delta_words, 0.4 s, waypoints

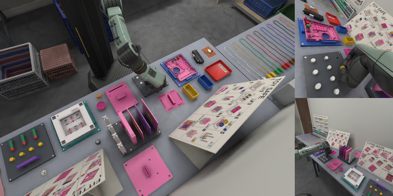R 49 753 446, 0 100 0, 95 0 -30, 1, tips 22 38 128, 25 66 130, 8 52 84, -13 48 74. Base. Camera 770, 1 89 45, 100 -1 0

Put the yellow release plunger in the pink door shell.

R up 2 close 1t501504499i501496498m500501498r500501498 B500500500
